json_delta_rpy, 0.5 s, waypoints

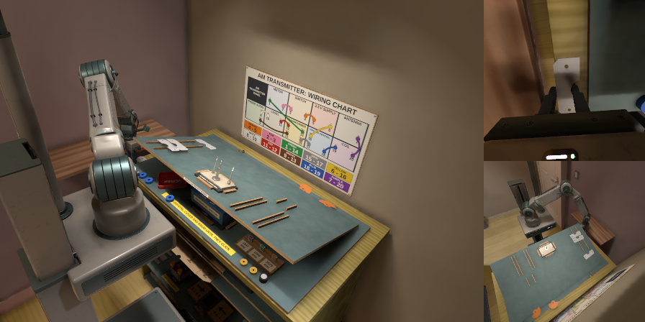R 328 501 827, -1 0 -100, 3 -100 0, 29. Base. Camera -188 -739 1700, 59 59 -56, 73 -68 7

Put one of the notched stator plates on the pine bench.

{"arm": {"position": {"x": 0.4, "y": -1.6, "z": -0.2}, "grip": 0.36}, "base": {"forward": -0.1, "left": 0.0, "turn_left": 0.0}}
